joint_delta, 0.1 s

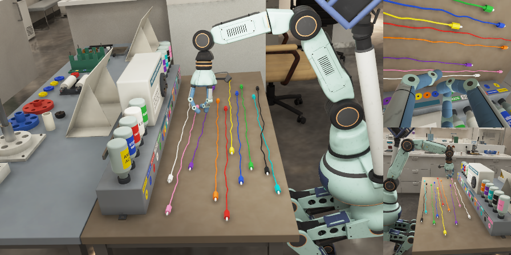R joints 1 6 83 17 75 -72, 510 64 154, 6 28 -96, 38 88 28, 17, tips 0 -19 147, -10 -6 127, -17 10 146. Torso joints 12. Base. Camera 403 1345 767, 11 -88 -47, -99 -8 -9

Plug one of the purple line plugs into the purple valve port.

R494511513545471563501t500500500i500500500m500500501 B500500500
